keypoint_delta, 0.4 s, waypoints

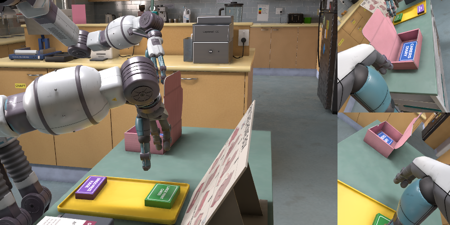R -45 380 995, 5 100 1, 27 -3 96, 115, tips 21 -10 153, 30 125 155, 6 125 154. L -65 292 1670, 0 100 0, -29 0 96, 119, tips 21 13 152, 30 -130 153, 5 -130 155. Base. Camera 1269, 0 26 97, 100 2 0

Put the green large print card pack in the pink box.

R523504449504499502500501494t500499500i500500499m500500500 L499500500502500501500500501t500499501i500500500m500500500 B500500500
